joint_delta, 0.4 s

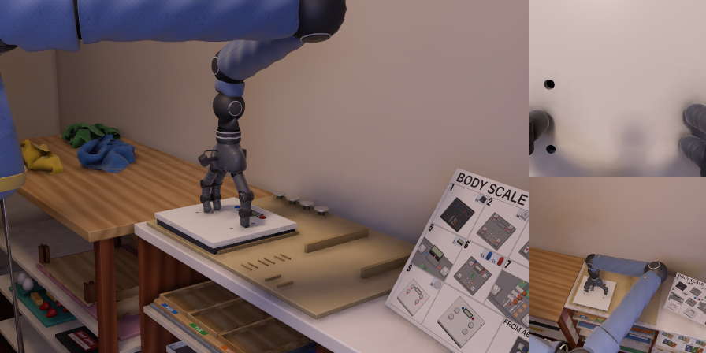R joints 93 26 -111 107 -70 -3 80, 683 -56 62, 0 1 -100, -1 100 1, 117, tips 0 -72 176, 15 68 178, -15 68 178. Torso joints 806. Base. Camera -240 -1405 588, 59 77 -26, 80 -61 2

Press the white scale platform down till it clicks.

R509502508485492515485490t500510500i500492500m500492500 T499 B500500500
